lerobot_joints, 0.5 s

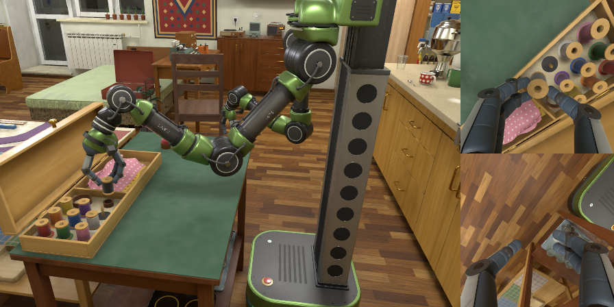R joints 26 -10 125 -14 -77 -159, 399 -405 709, 1 0 -100, -67 74 -1, 50, tips 0 -34 146, 12 32 147, -12 33 147. L joints 20 36 95 -14 -93 -164, 633 451 888, -1 0 -100, 74 67 -1, 21, tips 0 22 145, 12 -19 147, -12 -13 146. Torso joints 458. Base. Camera 172 1264 1371, 12 -90 -42, -99 -14 1
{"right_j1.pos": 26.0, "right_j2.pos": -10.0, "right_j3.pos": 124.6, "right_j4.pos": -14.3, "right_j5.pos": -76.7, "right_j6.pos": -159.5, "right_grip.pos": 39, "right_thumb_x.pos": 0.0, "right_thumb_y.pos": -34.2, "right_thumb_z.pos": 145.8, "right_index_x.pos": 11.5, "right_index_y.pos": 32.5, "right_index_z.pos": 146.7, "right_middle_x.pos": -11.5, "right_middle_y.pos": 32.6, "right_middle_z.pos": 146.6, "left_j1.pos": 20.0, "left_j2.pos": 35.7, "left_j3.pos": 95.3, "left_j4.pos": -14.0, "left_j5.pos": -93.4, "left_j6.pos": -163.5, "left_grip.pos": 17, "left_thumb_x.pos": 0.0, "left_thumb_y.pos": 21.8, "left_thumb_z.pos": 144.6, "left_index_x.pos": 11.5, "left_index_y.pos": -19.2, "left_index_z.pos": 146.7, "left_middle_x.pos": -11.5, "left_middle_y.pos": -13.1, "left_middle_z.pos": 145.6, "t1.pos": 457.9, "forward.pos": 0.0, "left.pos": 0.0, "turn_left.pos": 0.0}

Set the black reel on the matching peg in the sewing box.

{"right_j1.pos": 26.0, "right_j2.pos": -10.0, "right_j3.pos": 124.6, "right_j4.pos": -14.3, "right_j5.pos": -76.7, "right_j6.pos": -159.5, "right_grip.pos": 40, "right_thumb_x.pos": 0.0, "right_thumb_y.pos": -34.4, "right_thumb_z.pos": 145.8, "right_index_x.pos": 11.5, "right_index_y.pos": 32.7, "right_index_z.pos": 146.7, "right_middle_x.pos": -11.5, "right_middle_y.pos": 32.9, "right_middle_z.pos": 146.6, "left_j1.pos": 22.8, "left_j2.pos": 36.3, "left_j3.pos": 90.5, "left_j4.pos": -13.3, "left_j5.pos": -88.6, "left_j6.pos": -163.5, "left_grip.pos": 5, "left_thumb_x.pos": 0.0, "left_thumb_y.pos": 13.2, "left_thumb_z.pos": 141.9, "left_index_x.pos": 11.5, "left_index_y.pos": -8.2, "left_index_z.pos": 142.7, "left_middle_x.pos": -11.5, "left_middle_y.pos": -8.3, "left_middle_z.pos": 143.7, "t1.pos": 457.9, "forward.pos": 0.0, "left.pos": -0.1, "turn_left.pos": 0.0}
